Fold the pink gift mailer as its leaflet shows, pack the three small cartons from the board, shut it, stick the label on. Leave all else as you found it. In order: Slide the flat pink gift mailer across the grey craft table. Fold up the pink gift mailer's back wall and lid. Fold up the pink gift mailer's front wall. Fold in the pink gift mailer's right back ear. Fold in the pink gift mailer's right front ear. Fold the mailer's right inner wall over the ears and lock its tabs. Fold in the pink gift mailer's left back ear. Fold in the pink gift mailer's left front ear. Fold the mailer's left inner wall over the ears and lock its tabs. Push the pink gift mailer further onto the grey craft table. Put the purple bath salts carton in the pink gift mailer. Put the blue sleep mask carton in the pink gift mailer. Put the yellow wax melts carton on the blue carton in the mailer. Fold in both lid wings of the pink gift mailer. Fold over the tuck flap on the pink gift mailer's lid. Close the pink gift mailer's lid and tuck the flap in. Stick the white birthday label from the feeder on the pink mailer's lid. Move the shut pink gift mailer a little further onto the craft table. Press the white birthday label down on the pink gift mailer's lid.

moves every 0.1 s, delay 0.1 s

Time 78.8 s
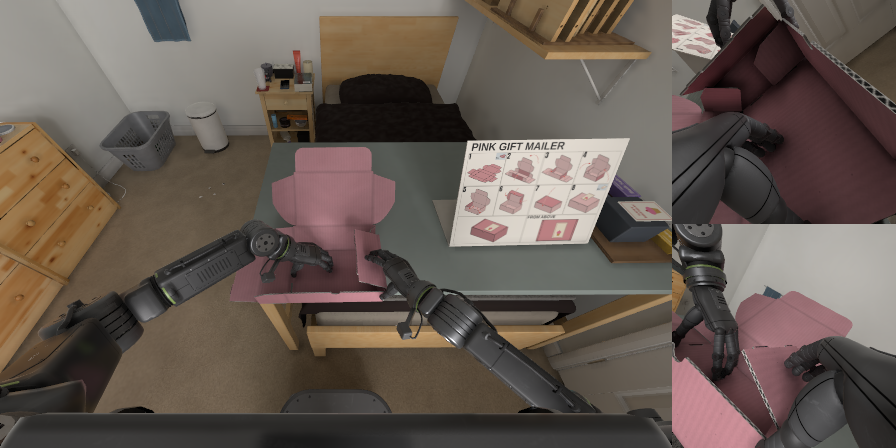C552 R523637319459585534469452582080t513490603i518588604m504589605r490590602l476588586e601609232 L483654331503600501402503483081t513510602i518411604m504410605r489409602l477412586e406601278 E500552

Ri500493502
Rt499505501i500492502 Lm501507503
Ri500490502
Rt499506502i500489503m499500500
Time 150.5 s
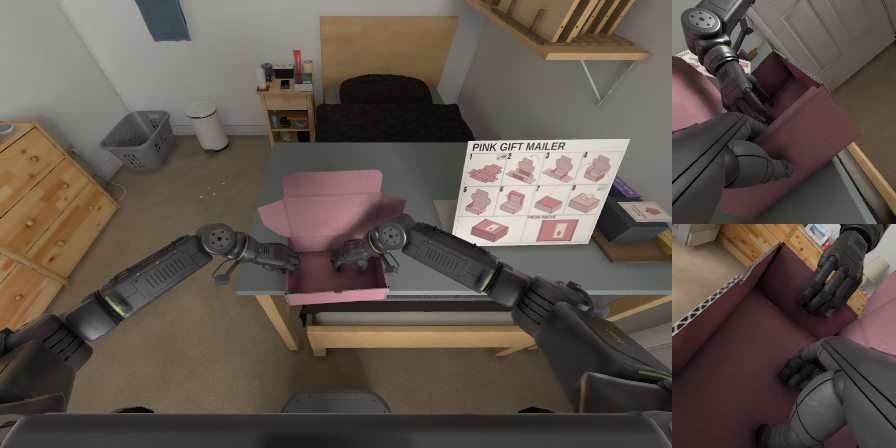C552 R509654333499600501400499509047t513511604i518571605m503571605r490574602l477575592e588599286 L466649327514599502401514491010t513452602i518430605m504429605r490429602l477416588e395597268 E500552

Ll500503501
L502506500
Ll500501500
Lm500504499l500510503
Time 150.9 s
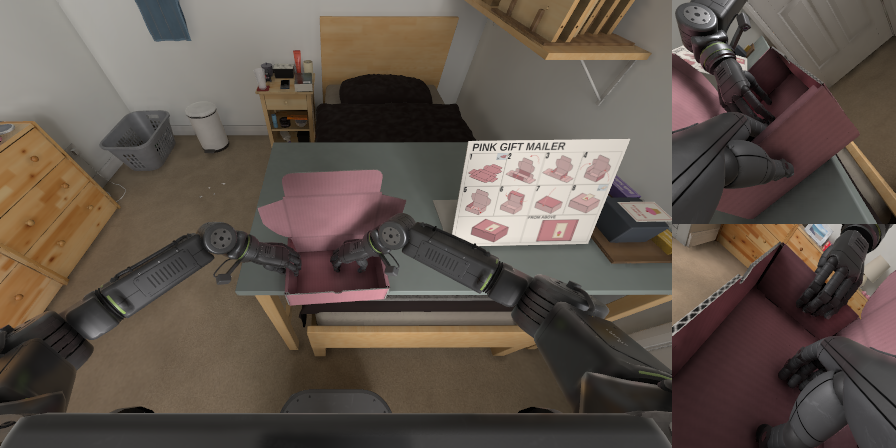C552 R509654333499600501400499509047t513511604i518571605m503571605r490574602l477575592e588599285 L466649327512599502401512491010t513452602i518430605m504429605r490429602l477418589e395596268 E500552

Lt503472480
Li499513499
Li499514499m500505500r500504500l500504501
Ll500502501
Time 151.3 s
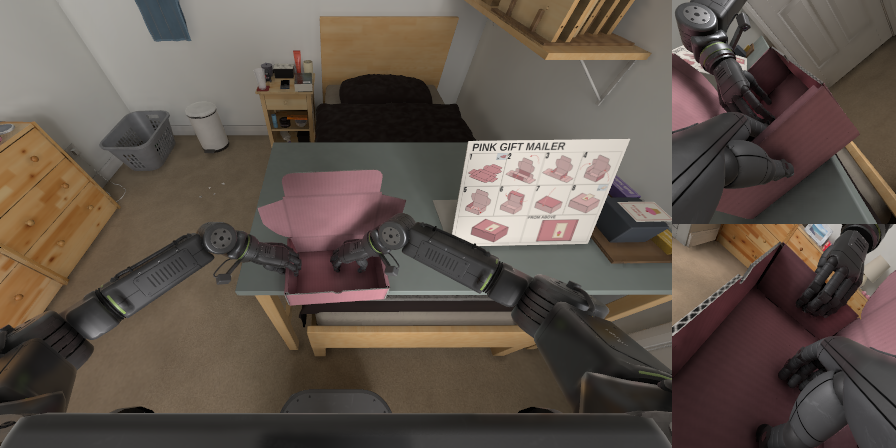C552 R509654333499600501400499509047t513511604i518571605m503571605r490574602l477575592e588599286 L466649327511599502401511491010t513452602i518430605m504429605r490429602l477425591e395596268 E500552

L502506500499499499500l500501500
L502506500499499496500r500504500
L501506500499499494500
L501506500500499493500l499501501
L501506500500499492500t503472481l499501501
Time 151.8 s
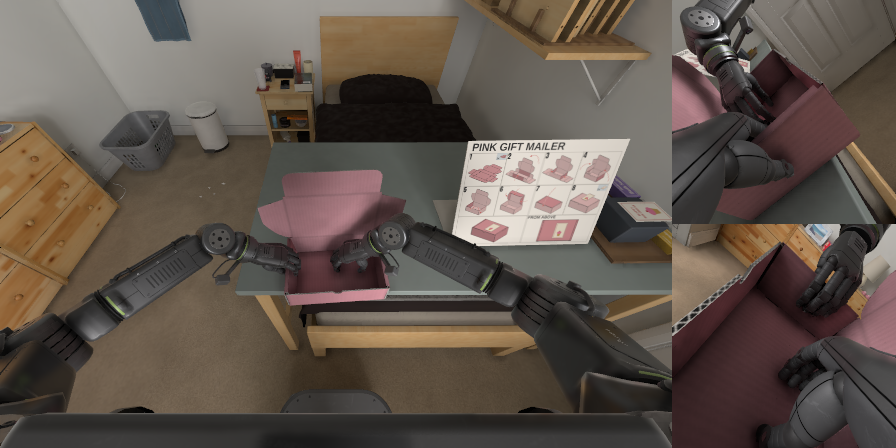C552 R509654333499600501400499509047t513511604i518571605m503571605r490574602l477575592e588599285 L466649327515599502402515491010t513452602i517430606m504429605r489429602l477424590e395597268 E500552

L501506500500499491500
L500507500500499491500t503472481i500512499l500505502
L500507500500499490500m501503499
L499507500500499492500r500501500
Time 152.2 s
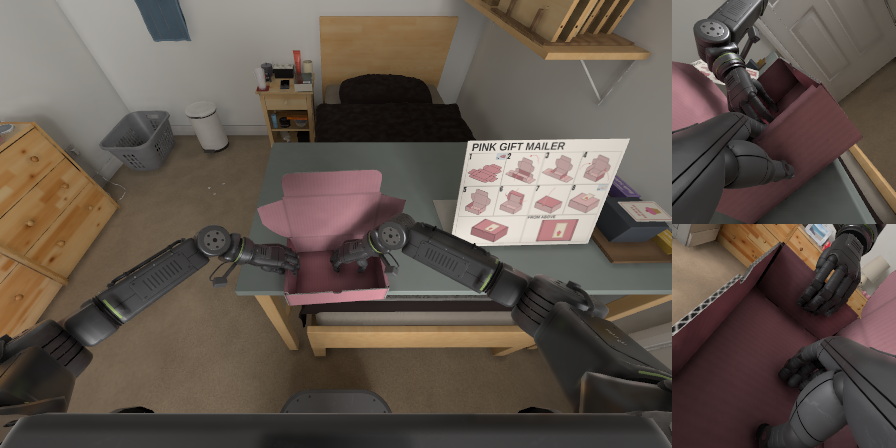C552 R509654333499600501400499509047t513511604i518571605m503571605r490574602l477575592e587599286 L466649327524597503403524491010t513454603i517432606m504431606r489430602l477421590e394598266 E500552

hold
L500506500499498497500
L500506500499498500500t503470480m500501500l501506502
L500506500499499503500
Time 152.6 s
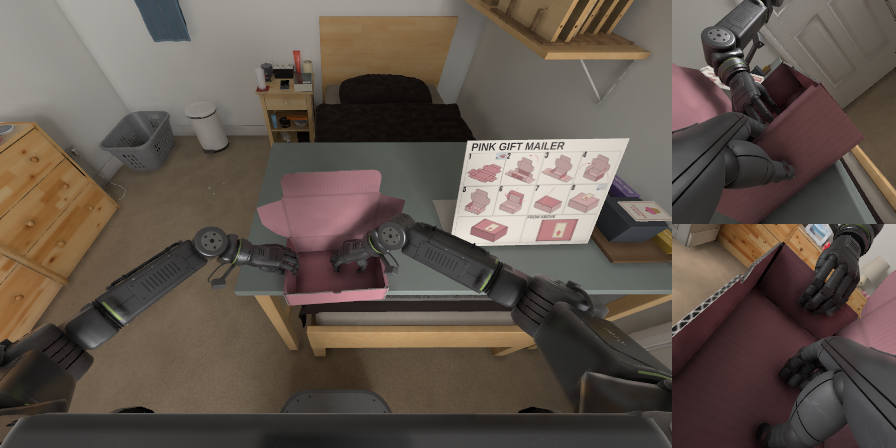C552 R509654333499600501400499509047t513512603i518572605m503572605r490574602l477575592e587599286 L465649327528596504404528492010t513454603i518432605m505431605r489430602l476420589e394599265 E500552

L501505500498499505500
L501505500498499506500
L502505500498499507500t503470480r500503500
L502505500498499508500t504470479
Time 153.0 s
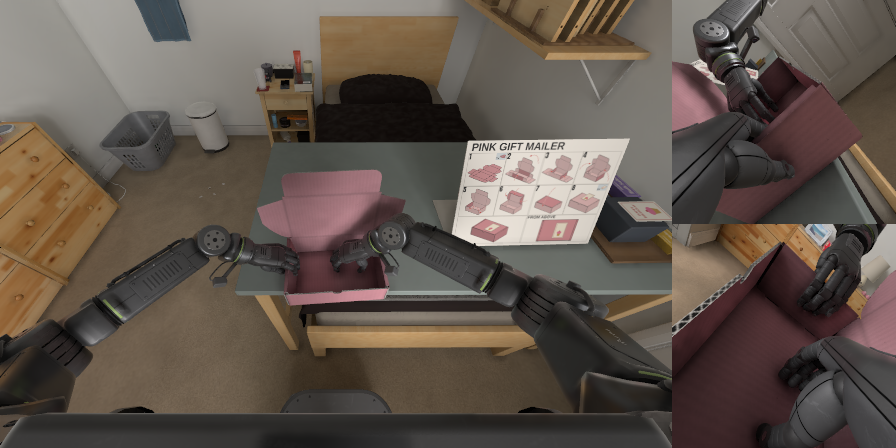C552 R509654333499600501400499509047t513511603i518571605m503571605r490574602l477575592e587599286 L465649327521598503403521491010t513453602i518431606m505430605r489430602l477421590e394598266 E500552

L502505500498499508500e501495508
L502505500498499507500m499503500l500503501
L502505500498499505500l500502501
hold
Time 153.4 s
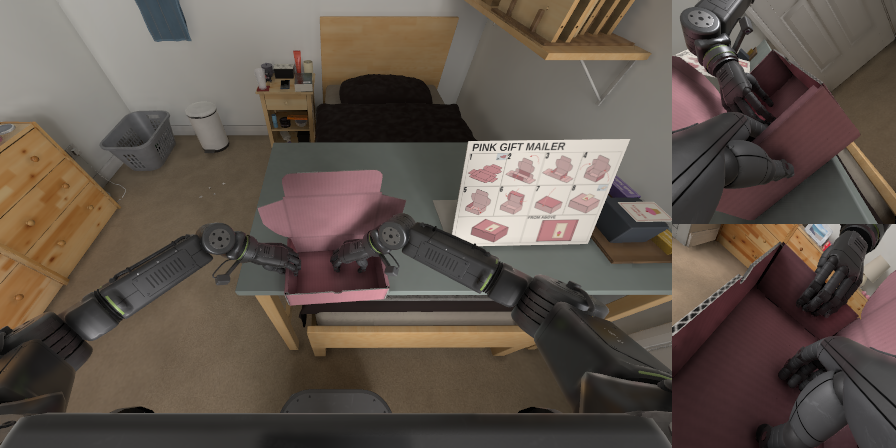C552 R509654333499600501400499509047t513511604i518571605m503571605r490574602l477575592e588599285 L466649327513599502401514491010t513452602i518431606m504429605r489429602l477423590e394596268 E500552

Lm500504500l500501500
Ll500501500
hold
hold
L502506500499499499500l500501501
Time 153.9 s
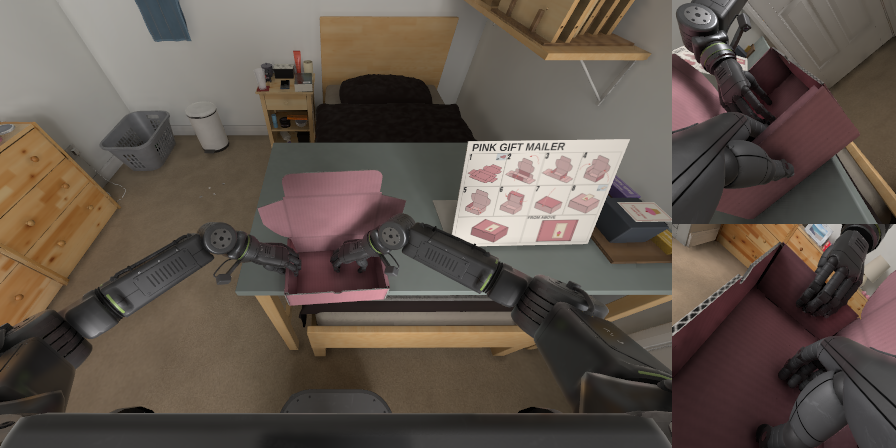C552 R509654333499600501400499509047t513511604i518571605m503571605r490574602l477575592e588599285 L466649327512599502401512491010t513452602i518430606m504429606r489429602l477423590e394596269 E500552

L501506500499500496500
L501507499500500493500
L501507500500499492500t503471480l500501501
L501507499500499491500t503472481m500503500
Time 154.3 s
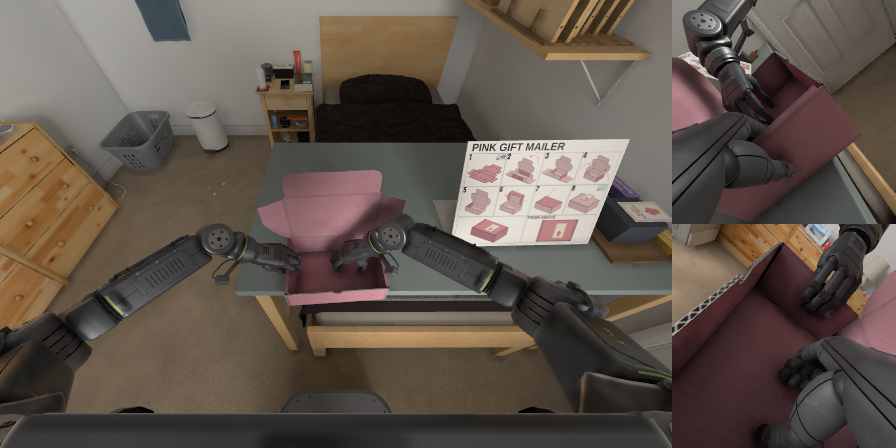C552 R509654333499600501400499509047t513511603i518571605m503571605r490574602l477575592e588599285 L466649327517599502402517491010t513453602i518431606m504430606r489430602l477419589e394596268 E500552

L500507499500499491500m500502500l500495497
L500507500500499491500i500511499r501500500
L499507500500498491500i500510499r500499500
Lm500501499l500499499
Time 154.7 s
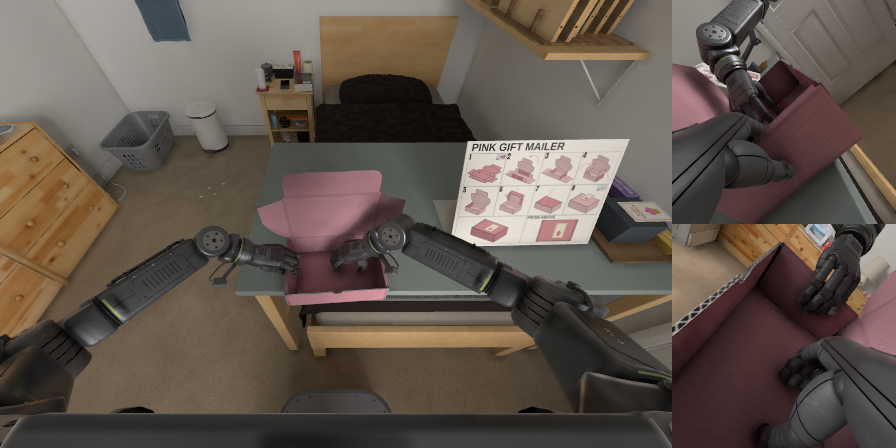C552 R509654333499600501400499509047t513511604i518571605m503571605r490574602l477575592e587599285 L466649327525597504404526492010t513454603i518431605m504430606r490430602l477412586e394598266 E500552

Lr500502500l499499499
L500506500499499499500
L501506500498499502500
L501505500498499505500
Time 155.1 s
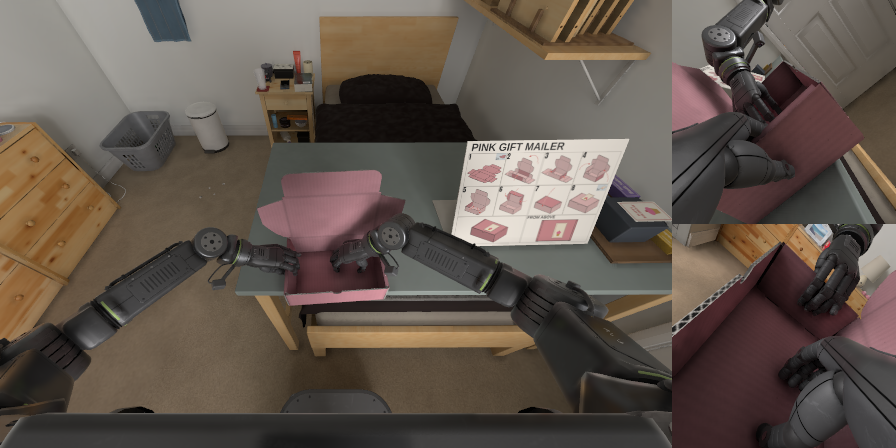C552 R509654333499600501400499509047t513511603i518572605m503571605r490574602l477575592e587599286 L465650327527596504404527491010t513453603i518431605m504430605r490430602l477411585e394598265 E500552

L502505500498499506500
L502505500498500507500t503470479r500502500
L502505500498500508500
L503505500498500509500
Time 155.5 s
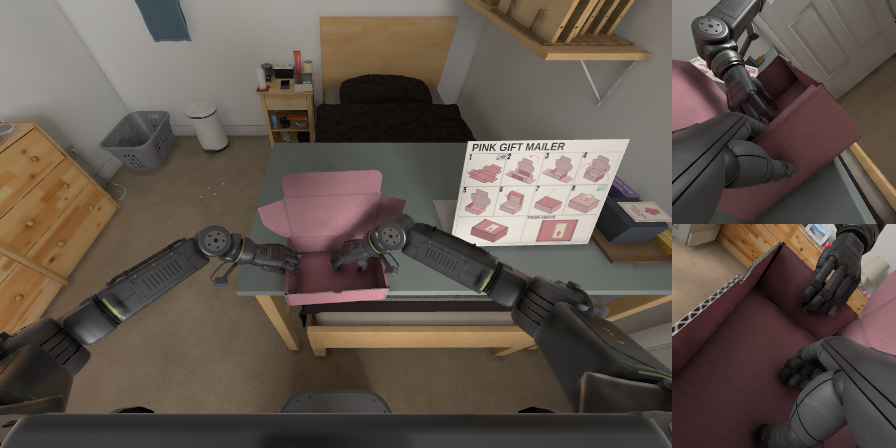C552 R509654333499600501400499509047t513511604i518571605m503571605r490574602l477575592e588599286 L465649327520598503402520491010t513452602i518430605m504429605r490429602l477411585e394597266 E500552

L503505500498500509500
L503505500r500502500l500501501
L503505500498499504500
Li499513499m500504500
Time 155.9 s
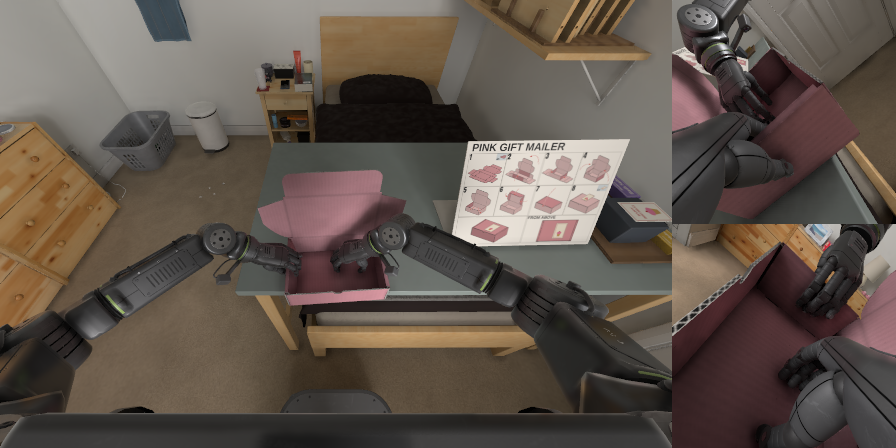C552 R509654333499600501400499509047t513511604i518571605m503571605r490574602l477575592e588599285 L465649327512599502401512491010t513451602i518430605m504428605r490428602l477412586e394596268 E500552

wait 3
L502504500t504472480
L501503500
hold
L500502500
L500501500l499501501
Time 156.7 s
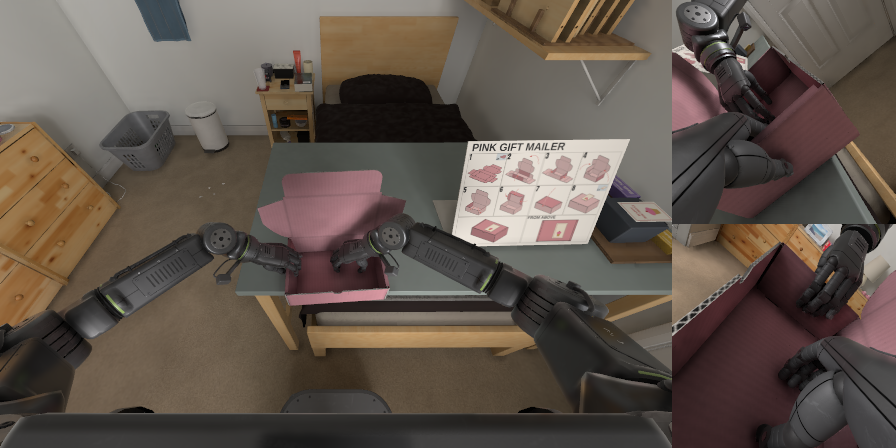C552 R509654333499600501400499509047t513511604i518571605m503571605r490574602l477575592e588599285 L465649327512599502401512490010t513451602i518429605m504428605r490428602l477412586e394596269 E500552

L499501500
L499500500
L499499500
L499499500
L498498500l500502501
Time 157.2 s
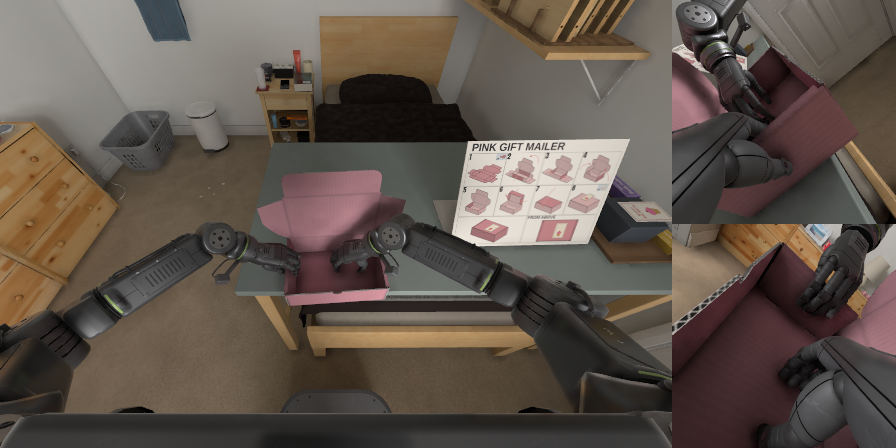C552 R509654333499600500400499509047t513511604i518571605m503571605r490574602l477575592e587599285 L465649327511599501401511490009t513450601i518429605m504428605r490427603l477412586e394595268 E500552

hold
hold
Lt503475482
hold
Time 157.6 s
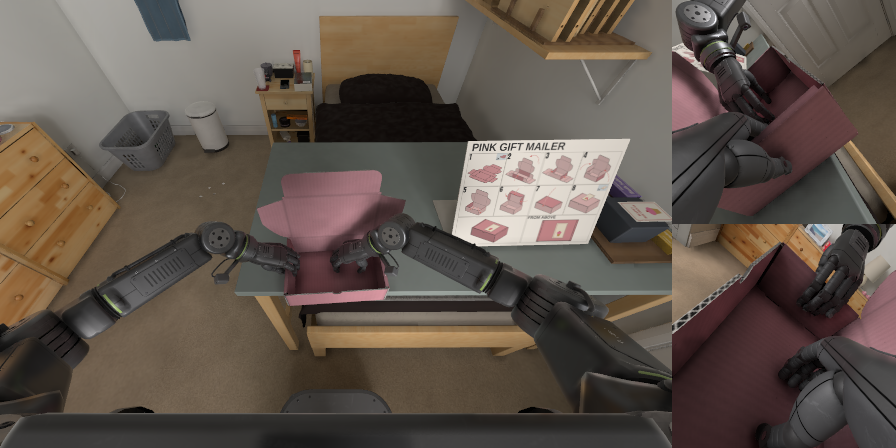C552 R509654333499600500400499509047t513511604i518571605m504571605r490574602l477575592e587599285 L464649327510599501401511490008t513449601i518429606m504428606r490427603l477414586e394595268 E500552

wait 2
L498498499
L497498499
hold
L496498500t504477483m500506499
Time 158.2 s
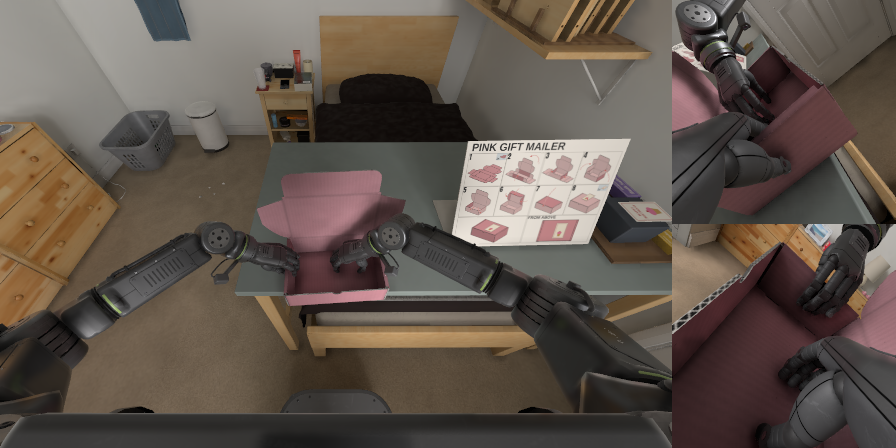C552 R509654333499600500400499509047t513511603i518572605m504571605r490574602l477575592e587599285 L464649326510599501401510490008t513448600i518429605m504427606r490427603l477413586e393595268 E500552

hold
L495498500
L495497499t504479485i499515499
hold
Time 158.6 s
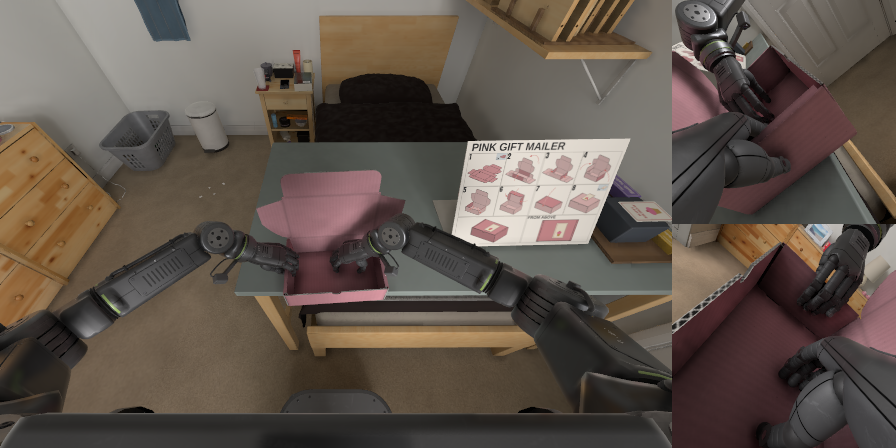C552 R508654333499600500400499509047t513512603i518572605m504572605r490574602l477575592e587599285 L463649326510600501401510490007t513447600i518428605m504427606r490427603l477413586e393595268 E500552

hold
hold
hold
L497498500
Lt503480486l500502501
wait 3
L496498500
hold
L495498499
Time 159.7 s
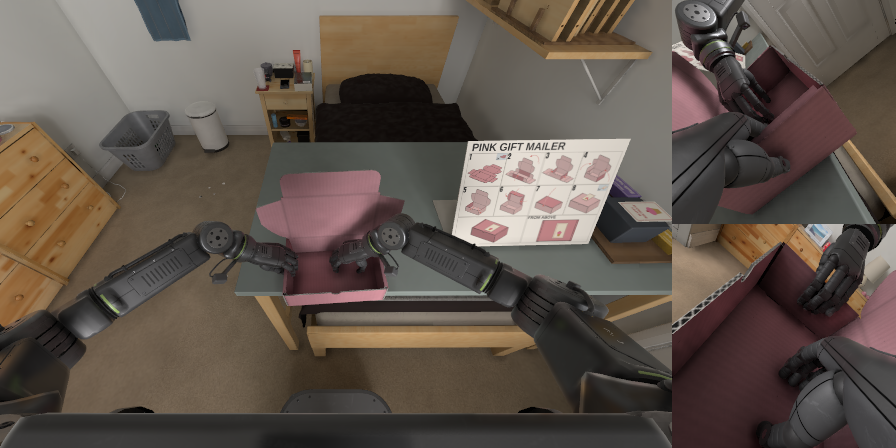C552 R508654333499600500400499509047t513513603i518573605m504573605r490574602l477575592e587599285 L463648326509600501401509490007t513447600i517428605m504427606r490427603l477414587e393595267 E500552

L495498499
L495498499t504481487
hold
hold
Ll499501501
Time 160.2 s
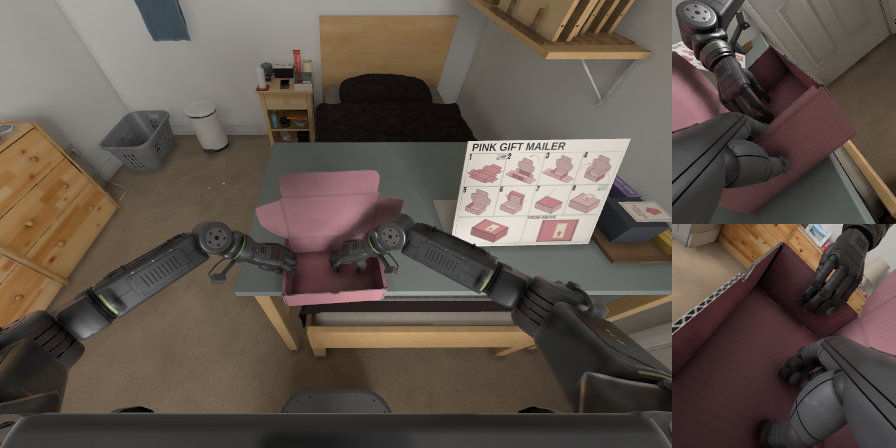C552 R508654332499600500400499509046t514515603i518573605m504574605r490574602l477575592e587599285 L462648326509600501401509490007t513447600i517428605m504427606r489427603l477414587e392594267 E500552

Lm500507499
Lt504482488
Lm500506499l500503502
Ll501504502
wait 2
L496499500l500501501
L496500500
hold
L496501500t503482488l500505502
L496502500
Lr500503499l500505503
L496503499r500503499l500506503
hold
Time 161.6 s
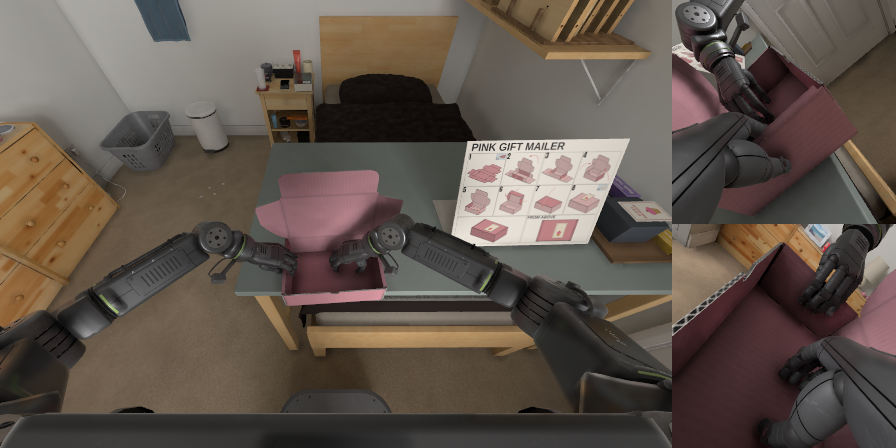C552 R508654333499600501400499509046t513515603i518573605m504575605r490574602l477575592e587599285 L462648327510600502401510491007t513448600i517429606m504428606r490428602l477414587e392594268 E500552

L496504499r500504500l500504502
Ll499501501
L496505500
hold
Lt503483489l500505502
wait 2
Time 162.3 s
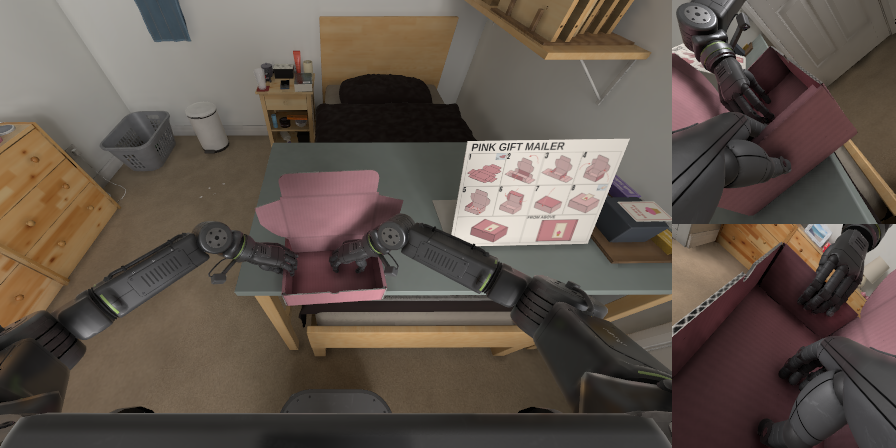C552 R508654333499600501400499509046t513515603i518572605m504575605r490574602l477575592e587599285 L463649327510599502401510491007t513448600i517430606m504429605r490428602l477413586e392595268 E500552

L497508500t502490494i500509499m500502499r500502500
L497510500t501495497i500505499m500500499
L498513501t500497499i500502500m500499500r500501500
L498515501498500500500t500499499i500501500m500498500
Lt501495498i500502500m499500500r500502500l500502501
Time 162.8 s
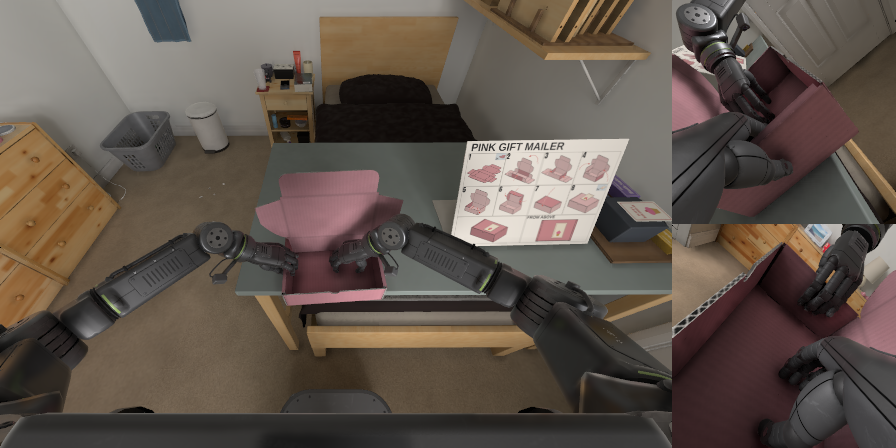C552 R508654333499600501400499509046t513515603i518572605m503575605r490574602l477575592e587599286 L463649328511599503401511491009t513451601i518430605m504428605r490429602l477414587e393595268 E500552

L497513500t501496498i500501500
Lt500497498
Lt500498499i499500500m500499500l499502501
Ll499501501
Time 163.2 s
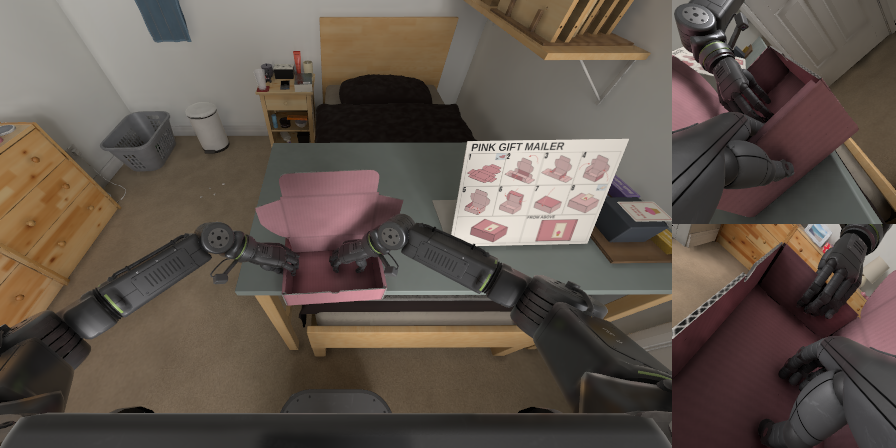C552 R508654333499600501400499509046t513515603i518572605m503575605r490574602l477575592e587599286 L463650328511599504401512492011t514452602i518429605m503428605r490430602l478413586e394596269 E500552

hold
Lt501490495i500505500m500502500r500502500
L497509499t503479488i500512500m500506500r500504500l499502501
L497508499t505473482i500516499m500508499r500505499
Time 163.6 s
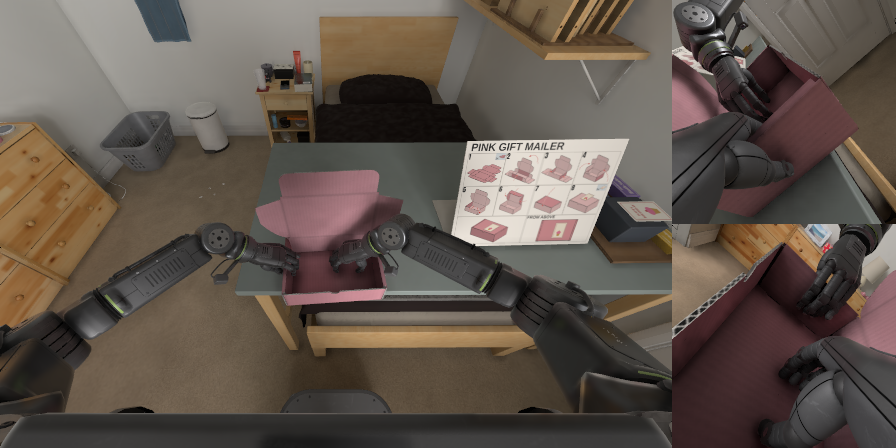C552 R508654333499600501400499509046t513515603i518572605m503575605r490574602l477575592e587599286 L463650328511599503401511492010t513451602i517430605m503428605r490430602l478411585e394596269 E500552

L497507499l499503502
L496506499t505474482i500515498m500506499r500505499
hold
L496505499
L496504499
